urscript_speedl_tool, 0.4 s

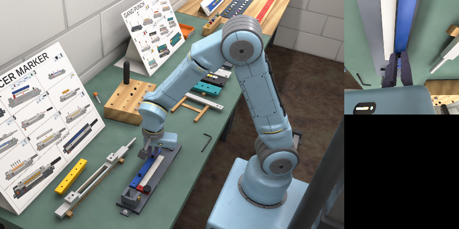R 2 817 816, 0 100 0, -100 0 6, 9. Base. Camera 1717, 5 62 78, 100 -9 0

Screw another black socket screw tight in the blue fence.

speedl(in_tool([-0.008, -0.004, 0.000, 0.00, 0.00, 2.15]), a=5)
rq_move(254)
set_base([0.000, 0.000, 0.000])
